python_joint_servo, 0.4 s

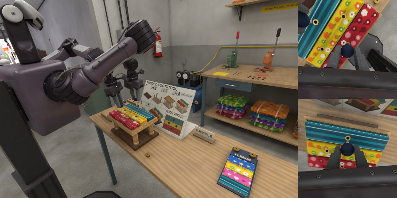R joints 129 40 -123 113 -73 24 -22, 446 -182 234, 0 0 -100, 2 -100 0, 28. L joints 114 -3 -95 103 -67 15 127, 338 -154 237, 6 -20 -98, -96 -28 0, 28. Torso joints 778. Base. Camera -173 -736 589, 74 54 -41, 55 -83 -10
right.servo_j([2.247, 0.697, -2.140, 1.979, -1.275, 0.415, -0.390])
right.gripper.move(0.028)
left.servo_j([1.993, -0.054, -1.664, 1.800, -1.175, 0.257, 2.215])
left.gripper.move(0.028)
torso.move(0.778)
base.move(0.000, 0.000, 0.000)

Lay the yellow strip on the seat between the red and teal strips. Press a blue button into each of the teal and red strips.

right.servo_j([2.201, 0.698, -2.155, 1.981, -1.244, 0.366, -0.384])
right.gripper.move(0.016)
left.servo_j([1.962, -0.079, -1.698, 1.789, -1.167, 0.233, 2.206])
left.gripper.move(0.015)
